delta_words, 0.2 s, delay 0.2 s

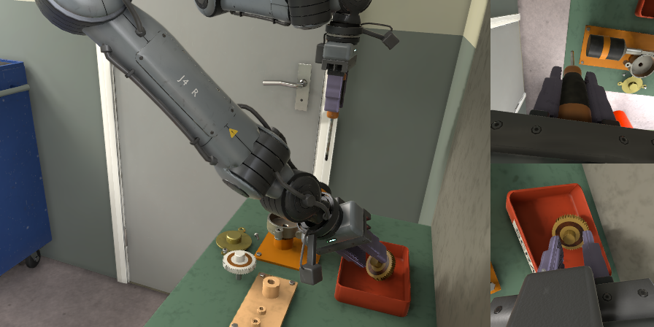R 224 407 585, 72 65 26, 68 -59 -43, 27. L 191 221 842, 0 100 1, -40 1 -92, 28. Base. Camera 461, 2 40 92, 100 -5 0

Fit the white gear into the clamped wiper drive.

R left 43 up 51 near 8 tipnear 2 tipleft 4 open 5 L right 0 close 28 B500500500
